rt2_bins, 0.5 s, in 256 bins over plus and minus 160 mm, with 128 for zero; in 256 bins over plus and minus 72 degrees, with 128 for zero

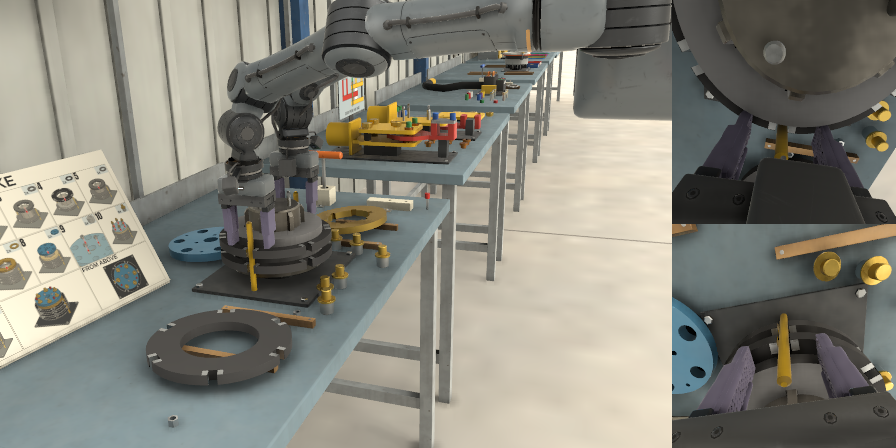R 644 -100 112, 0 5 -100, -100 -1 0, 64. L 642 109 114, 1 -3 -100, -100 -2 0, 64. Base. Camera 65 1121 523, 35 -88 -32, -93 -36 -3

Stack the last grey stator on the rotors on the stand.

0 127 97 148 128 128 133 81 120 130 161 128 127 133 81 128 128 128
